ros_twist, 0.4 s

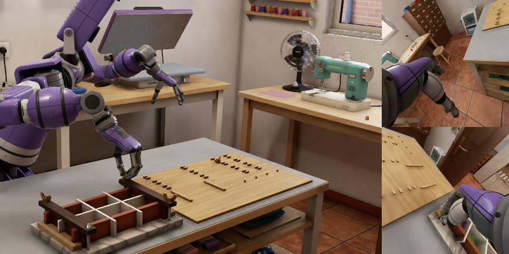R 374 -499 95, 0 -1 -100, 94 -35 0, 5, tips 13 33 124, 20 48 122, 4 59 125, -13 60 122. L 455 302 121, 0 0 -100, -100 0 0, 96, tips 15 12 123, 21 -106 124, 4 -106 125, -13 -107 122. Base. Camera 526 -1984 654, 2 96 -27, 100 0 4

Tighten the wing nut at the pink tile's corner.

right_twist: {linear: {x: -0.006, y: 0.003, z: 0.020}, angular: {x: 0.00, y: 0.00, z: 0.42}}
right_gripper: {position: 0.011}
right_thumb: {thumb_x: -0.007, thumb_y: -0.027, thumb_z: 0.006}
right_index: {index_x: 0.000, index_y: 0.010, index_z: 0.000}
right_middle: {middle_x: 0.000, middle_y: 0.013, middle_z: 0.002}
right_ring: {ring_x: 0.000, ring_y: 0.017, ring_z: 0.002}
left_twist: {linear: {x: 0.000, y: 0.000, z: 0.000}, angular: {x: 0.00, y: 0.00, z: 0.00}}
left_gripper: {position: 0.096}
left_thumb: {thumb_x: 0.000, thumb_y: 0.000, thumb_z: 0.000}
left_index: {index_x: 0.000, index_y: 0.000, index_z: 0.000}
left_middle: {middle_x: 0.000, middle_y: 0.000, middle_z: 0.000}
left_ring: {ring_x: 0.000, ring_y: 0.000, ring_z: 0.000}
cmd_vel: {linear: {x: 0.000, y: 0.000}, angular: {z: 0.000}}
